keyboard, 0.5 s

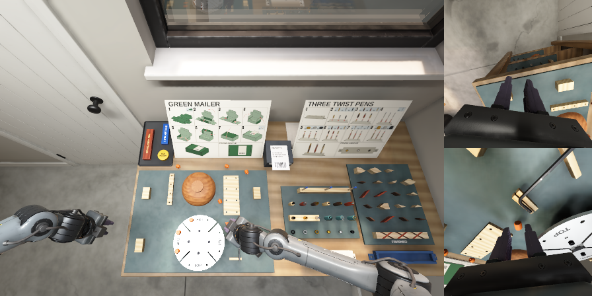R 34 900 9, -28 94 20, -59 0 -81, 29. L -431 822 4, 0 100 0, 40 0 92, 27. Base. Head 0 69. Camera 1813, 0 93 36, 100 0 0

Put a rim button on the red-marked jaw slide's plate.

R> f27 x29
